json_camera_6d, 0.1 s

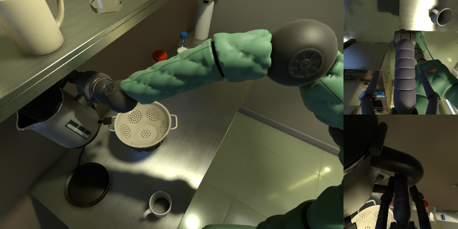R -297 -108 585, -74 -27 61, -11 -85 -51, 34. L -100 334 287, -1 58 81, 4 -81 58, 102. Camera 822, 1 -58 -82
{"right": {"position": [-0.297, -0.108, 0.585], "rotation": [-0.662, 0.443, -0.605, -0.105, -0.854, -0.510], "gripper": 0.034}, "left": {"position": [-0.100, 0.334, 0.287], "rotation": [-0.999, -0.034, 0.017, 0.038, -0.814, 0.580], "gripper": 0.102}}

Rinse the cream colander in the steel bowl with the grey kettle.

{"right": {"position": [-0.272, -0.165, 0.594], "rotation": [-0.630, 0.481, -0.610, -0.120, -0.836, -0.536], "gripper": 0.001}, "left": {"position": [-0.100, 0.333, 0.287], "rotation": [-0.999, -0.036, 0.015, 0.038, -0.814, 0.580], "gripper": 0.102}}
